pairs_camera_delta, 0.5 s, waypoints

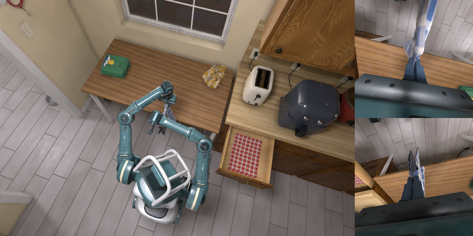R -105 34 1228, 5 18 98, -95 -30 10, 4. L -65 -83 1293, -3 46 88, -95 -28 11, 4. Base. Camera 2278, 2 -42 -91

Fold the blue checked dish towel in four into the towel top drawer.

R: position x=+0 y=+0 z=+0 rotation rx=-0.1 ry=+0.0 rz=+0.0 grip=+2 | L: position x=+1 y=+0 z=+0 grip=-1 | base forward=+2 left=-50 turn_left=+0.0
